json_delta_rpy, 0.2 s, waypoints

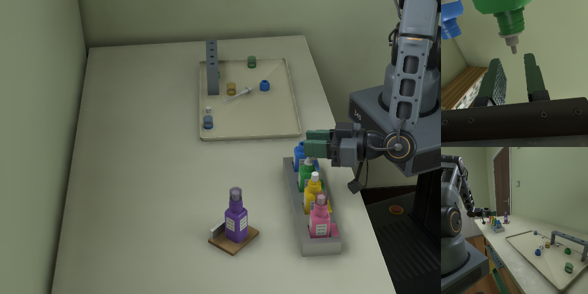R 463 219 149, 80 -59 -12, 59 81 1, 26. Base. Camera 1086 1373 1082, -27 -76 -58, -93 36 -3

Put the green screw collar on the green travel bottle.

{"arm": {"position": {"x": -6.3, "y": -29.9, "z": 22.7}, "rotation": {"roll": 1.3, "pitch": 10.3, "yaw": 2.9}, "grip": 0.40}}
